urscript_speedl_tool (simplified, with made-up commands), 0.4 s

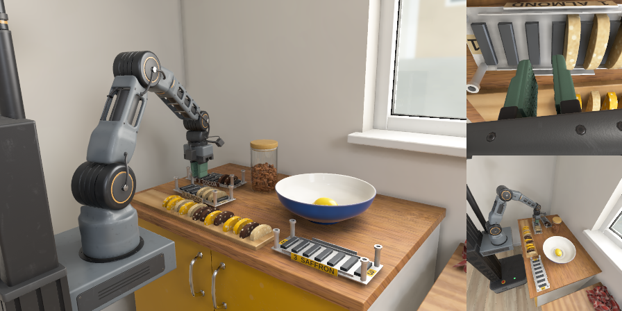R -133 378 1268, 1 100 0, 79 0 -61, 19. Base. Camera 1362, -1 24 97, 100 3 0

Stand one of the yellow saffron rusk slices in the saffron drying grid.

speedl(in_tool([-0.225, 0.006, 0.003, 0.00, 0.00, 0.04]), a=5)
rq_move(204)
set_base([0.000, 0.000, 0.000])
